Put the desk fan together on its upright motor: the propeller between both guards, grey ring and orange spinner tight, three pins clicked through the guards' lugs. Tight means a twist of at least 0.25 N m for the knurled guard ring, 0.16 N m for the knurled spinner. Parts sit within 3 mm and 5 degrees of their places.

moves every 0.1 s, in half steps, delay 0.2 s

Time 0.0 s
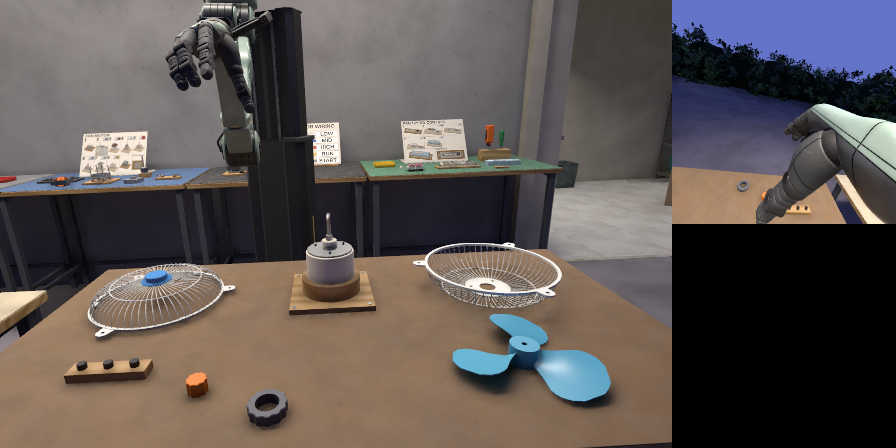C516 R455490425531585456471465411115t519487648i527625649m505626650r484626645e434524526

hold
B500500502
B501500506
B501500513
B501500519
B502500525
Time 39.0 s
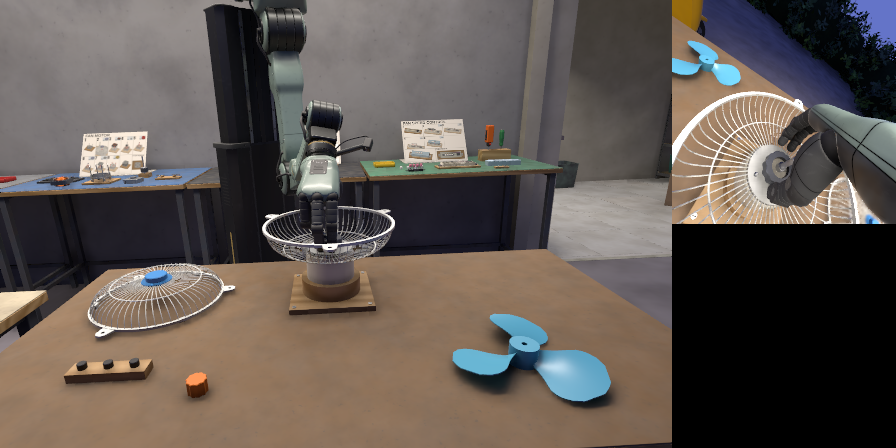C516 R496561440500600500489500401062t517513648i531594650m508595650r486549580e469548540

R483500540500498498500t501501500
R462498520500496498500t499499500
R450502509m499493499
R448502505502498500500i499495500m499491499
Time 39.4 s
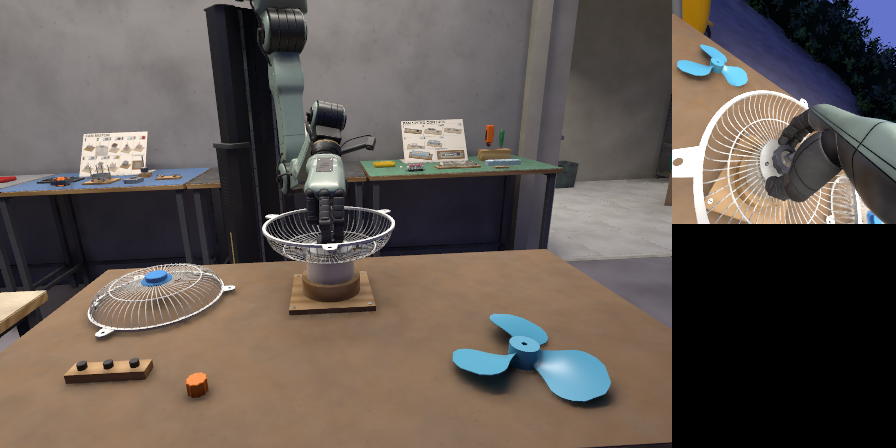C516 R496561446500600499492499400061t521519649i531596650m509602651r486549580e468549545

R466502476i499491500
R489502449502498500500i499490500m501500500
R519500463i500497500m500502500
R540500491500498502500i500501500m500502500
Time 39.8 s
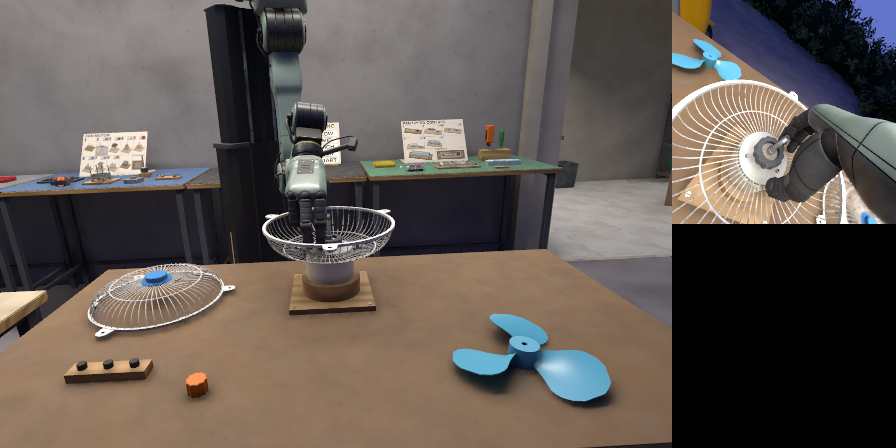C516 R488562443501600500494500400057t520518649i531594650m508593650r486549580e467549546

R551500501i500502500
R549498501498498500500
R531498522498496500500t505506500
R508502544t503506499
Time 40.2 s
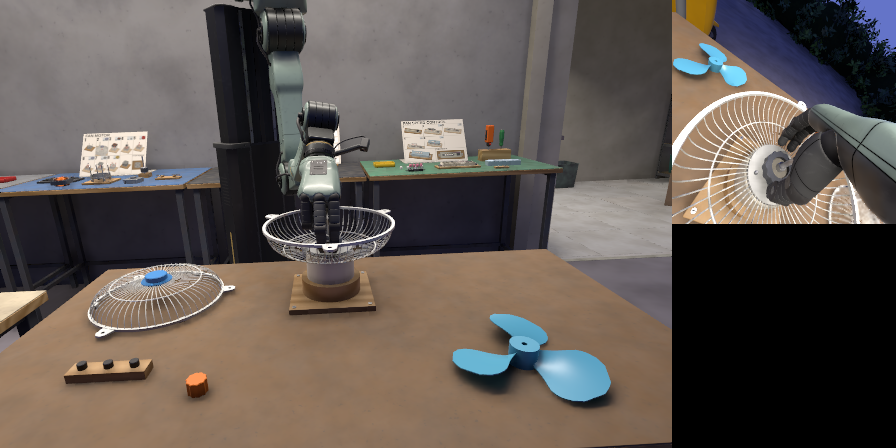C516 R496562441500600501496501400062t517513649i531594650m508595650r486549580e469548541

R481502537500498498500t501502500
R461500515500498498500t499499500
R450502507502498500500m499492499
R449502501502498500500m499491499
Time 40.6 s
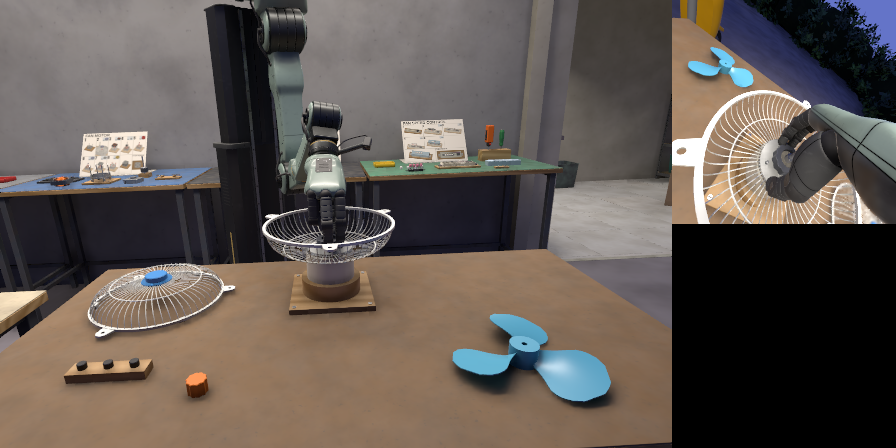C516 R496562446500600499498499400061t521519649i531596650m509602650r486549580e468549546

R466502474502498500500i498492500
R491500450500498500500i499491499m501500500
R521498463500498502500i500497500m501502500
R542500493500498502500i500501500
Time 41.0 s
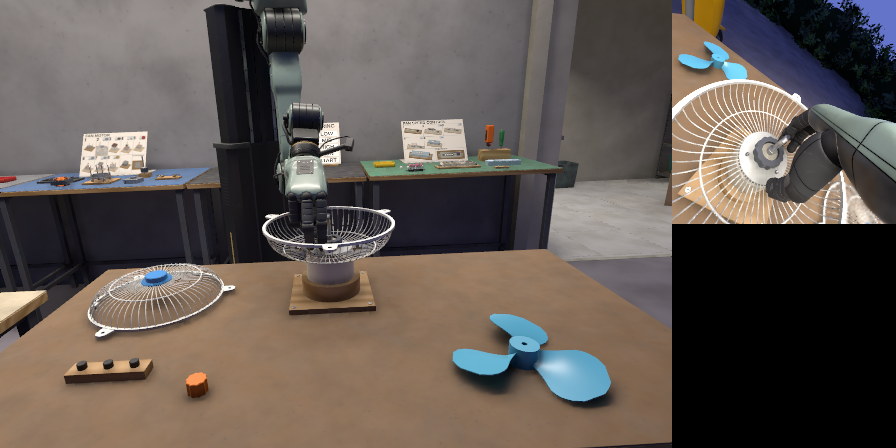C516 R488562443501600500500500400057t520518649i530595650m508592649r486549580e466549546

R552500505500498500500
R548500505498498500500t505505500
R530500524498498500500t505507500
R504502545500496498500t503506500
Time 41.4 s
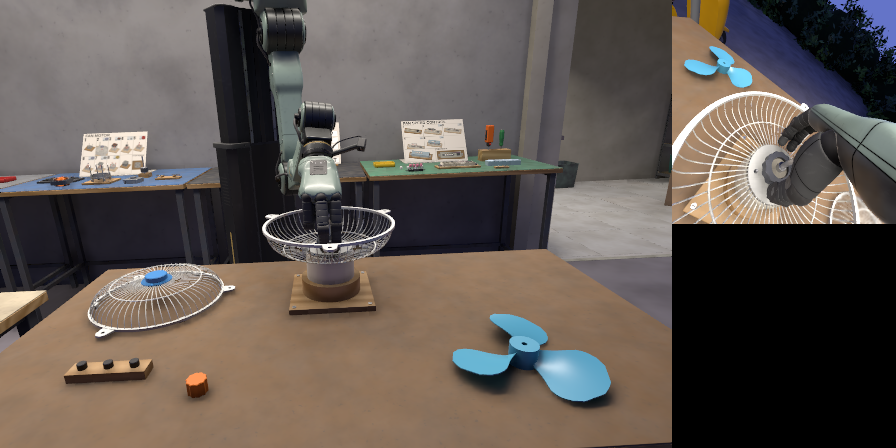C516 R496562441500600501502501400062t517513649i530594650m509594650r486549580e468548541

R478500535t501501500
R463498514500498500500t499499500
R473502503m499493499
R487502502m498491499
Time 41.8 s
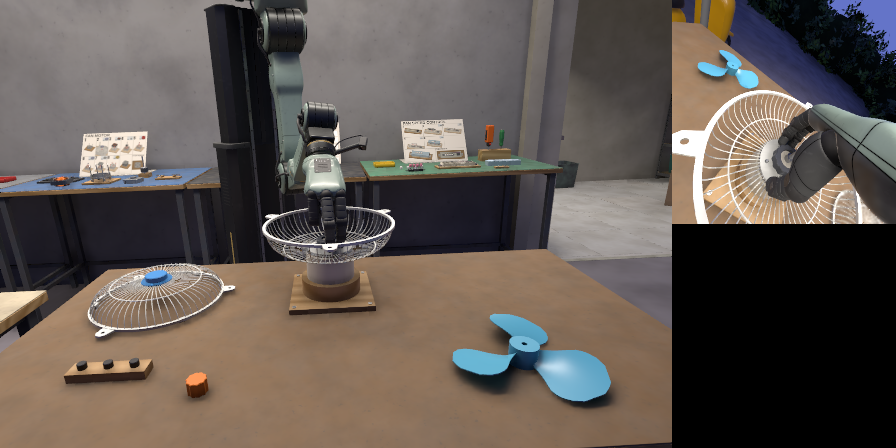C516 R497562446501600500504500400060t521519649i530594650m509601650r486549580e467549546

Ri499494500m499492499
Ri499493500m499493499
Ri499492500m500493499
R484502507502500500500i499491500m500492499
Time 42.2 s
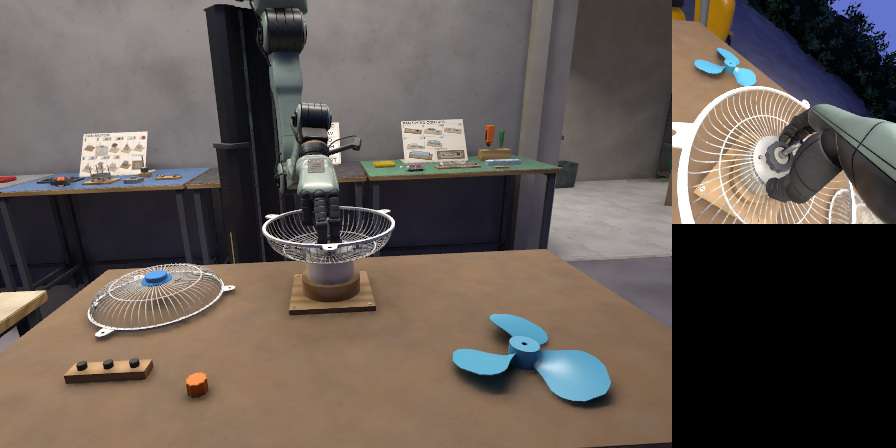C516 R494562446500600500505499400062t520518649i531599650m508597650r486549580e467549547

R462502507502498500500i499490499
R464502487i499488499
R486502455502498500500i499486499m500501500
R514500456500496500500m500504500
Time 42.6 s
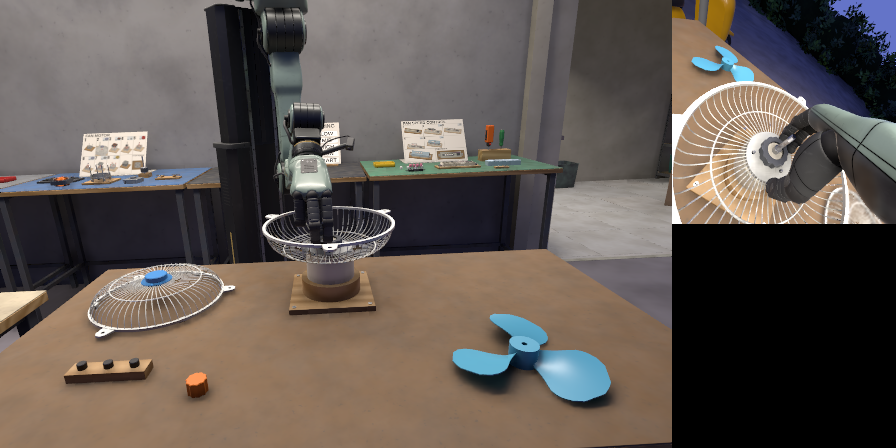C516 R489562446500600500506500400058t519518649i531599650m508590649r486549580e466549548

R535500486i500502500m500504500
R546502504500498502500i500506500m500503500
R552500505500498500500t504503500
R538500517498498500500t505506500i500503500
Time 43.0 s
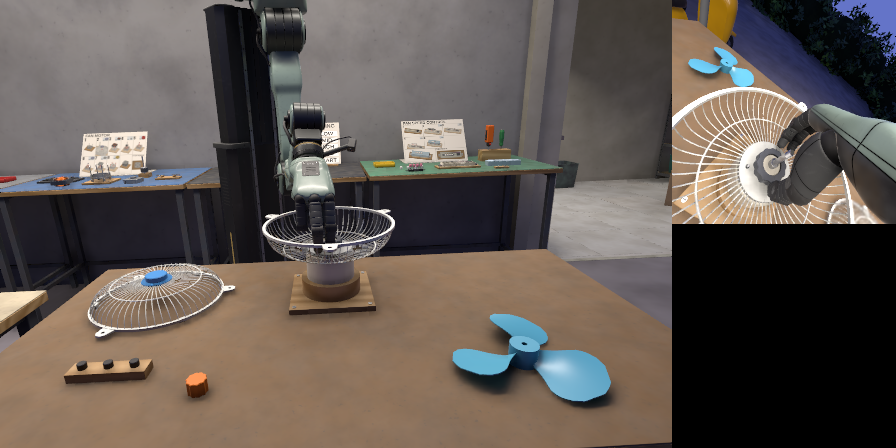C516 R491562440500600501508501400057t516515648i530588649m508593649r486549580e467548541

R511500541498496500500t505507500
R484500542t502503500
R464500518500498498500t499500500
R453502502502498500500m500494500
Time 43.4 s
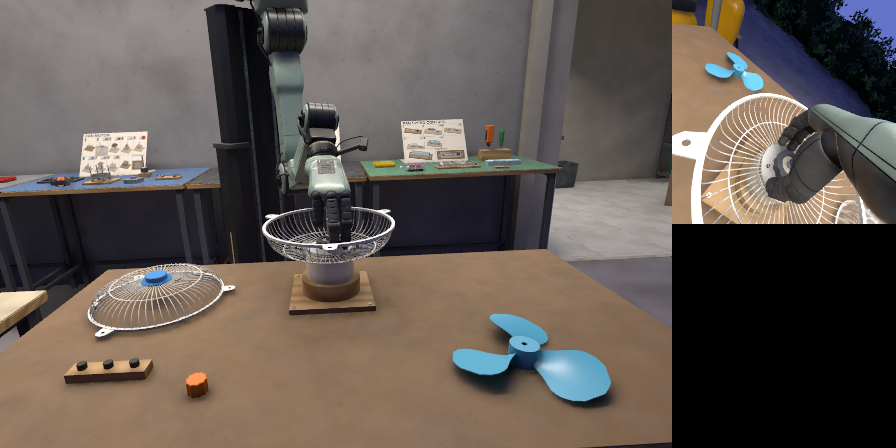C516 R499562445500600500510500401057t520518648i530594649m508595649r486549580e468549545

R447502499502498500500t499499500m500491499
R460502483502498500500i499493500m500493499
R486502453i499490501m500499500
R516500456500498502500m500501500
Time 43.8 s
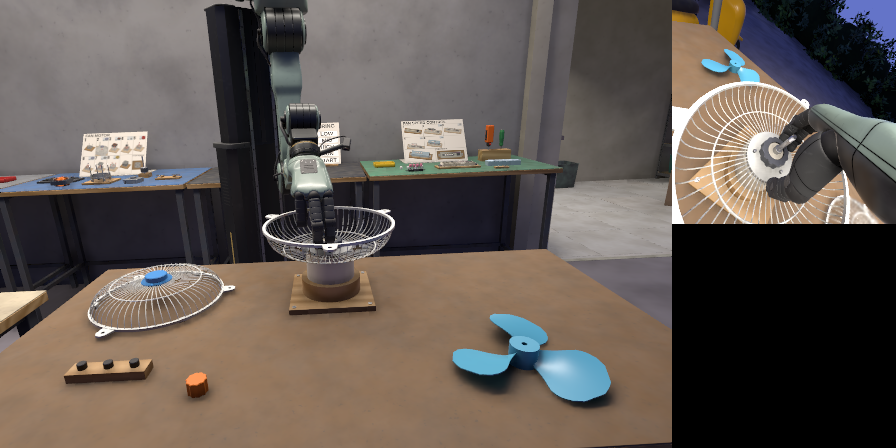C516 R489562445501600500513500401060t520518648i531601650m508594650r486549580e466549548

R537500486500496502500i500499500m500502500
R547500509i500502499
R552498507498498500500
R535498519t505506500
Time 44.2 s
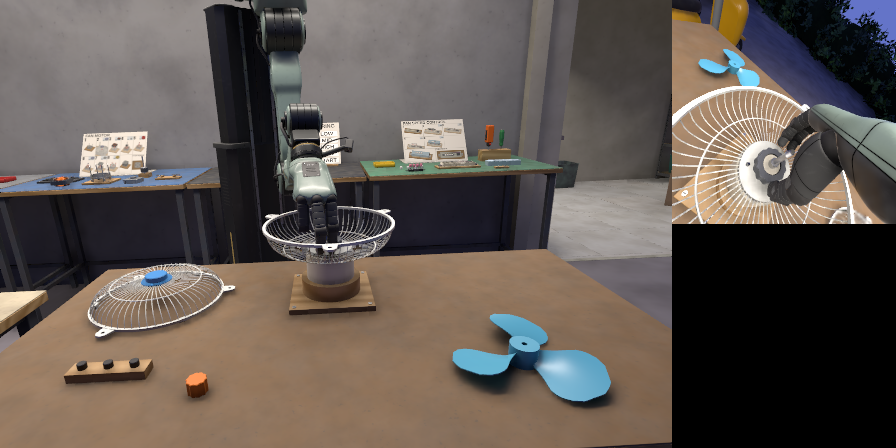C516 R493562440500600501515501401061t515513648i530593650m508594650r486549580e467548541

R509500540500498498500t505507500
R483502540t502504500
R463500516500498500500t500500501
R453500502500496500500
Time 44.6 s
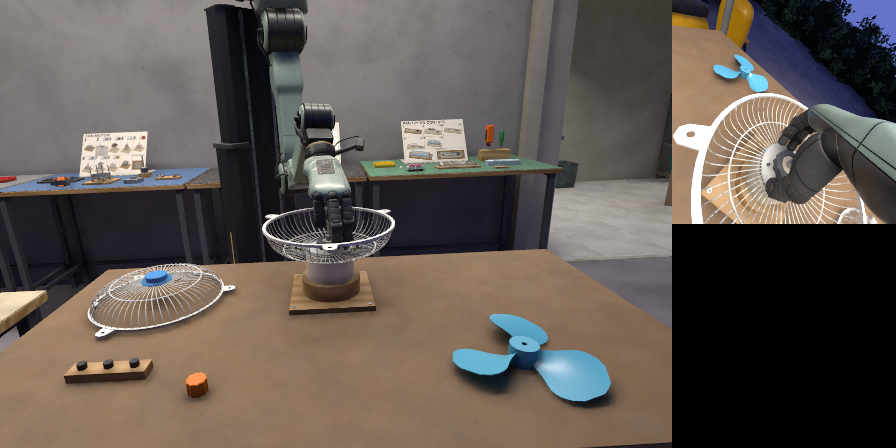C516 R498562446500600500517500401059t521518648i531595649m509597650r486549580e467549545

R448502497t499499500m499492499
R463502479502498500500i499493500m499493499
R490500452i499490500m500498500
R518500457500498502500i499493501m500501501
